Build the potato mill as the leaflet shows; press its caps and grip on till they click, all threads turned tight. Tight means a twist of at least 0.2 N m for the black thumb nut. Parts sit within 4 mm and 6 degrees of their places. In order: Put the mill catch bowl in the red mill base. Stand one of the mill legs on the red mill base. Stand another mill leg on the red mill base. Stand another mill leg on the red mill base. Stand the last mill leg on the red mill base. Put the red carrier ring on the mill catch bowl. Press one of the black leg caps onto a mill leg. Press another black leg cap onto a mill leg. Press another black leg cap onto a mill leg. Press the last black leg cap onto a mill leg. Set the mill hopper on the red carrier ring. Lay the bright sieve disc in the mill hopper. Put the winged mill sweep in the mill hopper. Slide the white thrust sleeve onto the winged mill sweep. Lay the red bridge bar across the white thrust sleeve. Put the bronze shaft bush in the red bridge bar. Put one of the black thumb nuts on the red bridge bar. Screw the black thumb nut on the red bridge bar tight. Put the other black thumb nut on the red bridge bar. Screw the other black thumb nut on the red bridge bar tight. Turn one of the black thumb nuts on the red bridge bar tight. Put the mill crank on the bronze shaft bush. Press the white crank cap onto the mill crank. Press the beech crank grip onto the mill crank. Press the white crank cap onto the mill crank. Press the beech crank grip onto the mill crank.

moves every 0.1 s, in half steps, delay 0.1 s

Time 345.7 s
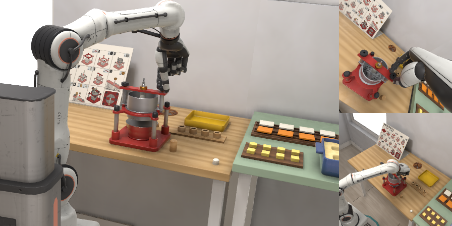C517 R503590629500600500515500599000t506551677i537580678m510563599r486559588l469558579e436546520

Rt512504498i493496497
Rt512505498i493495497
Rt512507498i494494498
Rt510508498i495493498
Rt505500500i496501500
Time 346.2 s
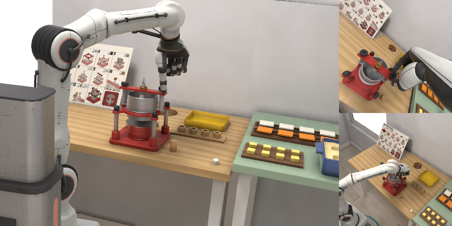C517 R503591629500600500515500599009t516544677i526586678m510563599r486559588l469558579e436546520

Rt502497500i498503500
Rt501496500i500505500
Rt498497500i503503500
Rt491500500i509500500
Rt484505500i514495500
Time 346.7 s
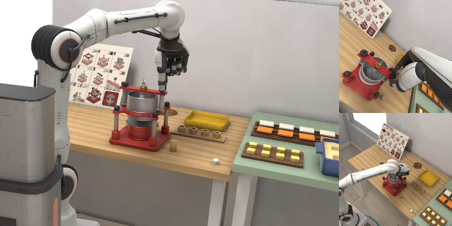C517 R503590629500600500515500599016t520540677i523590678m510563599r486559588l469558579e436546520

Rt484509500i515492500
Rt490509500i509492500
Rt499509499i501492499
Rt506509499i496491498
Rt508509499i495491498
